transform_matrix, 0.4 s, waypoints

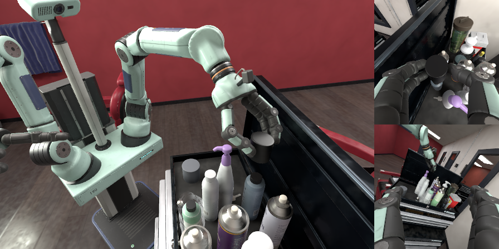R 396 -265 1387, 80 60 -7, 57 -71 41, 152, tips 0 -92 177, 15 90 178, -15 90 178. L 794 102 1362, 71 -20 -67, -27 -96 0, 43, tips 0 35 176, 15 -31 178, -15 -32 178. Camera 926 -263 1682, -58 57 -58, 73 68 -7
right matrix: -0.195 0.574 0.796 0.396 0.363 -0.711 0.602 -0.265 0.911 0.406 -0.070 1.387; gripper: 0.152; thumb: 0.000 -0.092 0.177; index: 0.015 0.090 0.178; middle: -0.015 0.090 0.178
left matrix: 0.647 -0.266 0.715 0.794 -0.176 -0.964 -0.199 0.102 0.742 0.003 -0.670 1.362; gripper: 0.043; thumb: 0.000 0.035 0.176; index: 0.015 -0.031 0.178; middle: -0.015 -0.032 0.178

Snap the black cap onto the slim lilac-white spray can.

left matrix: 0.643 -0.282 0.713 0.809 -0.188 -0.959 -0.210 0.092 0.743 0.001 -0.670 1.360; gripper: 0.028; thumb: 0.000 0.028 0.174; index: 0.015 -0.026 0.176; middle: -0.015 -0.026 0.176
